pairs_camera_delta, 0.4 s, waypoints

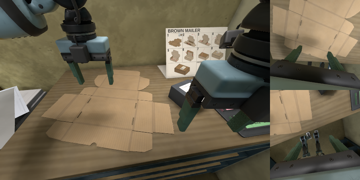R 145 67 189, 0 77 64, 100 1 -1, 93. L -125 -32 311, 0 77 64, 100 1 -1, 86. Base. Head -1 40. Camera 353, 0 -77 -64

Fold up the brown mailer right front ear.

R: position x=-51 y=+42 z=+74 rotation rx=-0.2 ry=+4.4 rz=+3.2 grip=-69 | L: position x=-34 y=+36 z=+78 rotation rx=+0.4 ry=+3.9 rz=+3.2 grip=-16 | base forward=+0 left=+0 turn_left=+0.0 | head pan=+0.0 tilt=-0.1
